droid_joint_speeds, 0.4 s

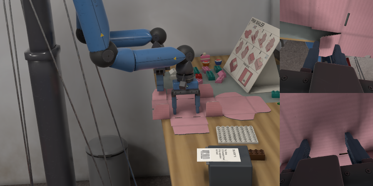R joints -22 3 84 0 -87 -66, 423 -75 15, 0 0 -100, 100 -4 0, 78. L joints -16 -14 107 4 -92 14, 337 126 49, 0 -7 -100, -4 -100 7, 32. Torso joints 788. Base. Camera 244 -1560 611, 0 95 -33, 100 -2 -6

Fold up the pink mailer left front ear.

[-0.01, 0.00, 0.00, 0.00, 0.00, 0.01, 0.17, 0.54, -0.05, -0.07, 0.45, 0.07, -0.54, 0.68, 0.000, 0.000, -0.001, -0.002]
